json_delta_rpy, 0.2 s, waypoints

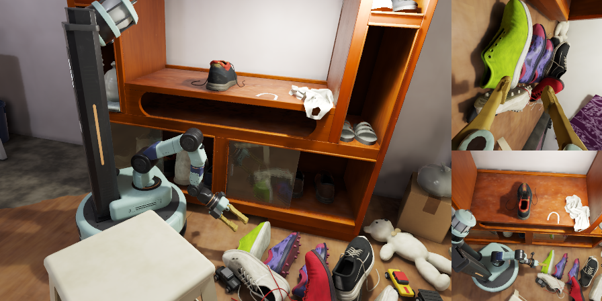R 336 -277 165, 57 -60 -56, 25 -52 82, 57. Camera -208 -980 907, 49 76 -43, 85 -52 6

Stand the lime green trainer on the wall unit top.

{"arm": {"position": {"x": 0.0, "y": 0.0, "z": -6.0}, "rotation": {"roll": 0.0, "pitch": 0.0, "yaw": 0.1}}}
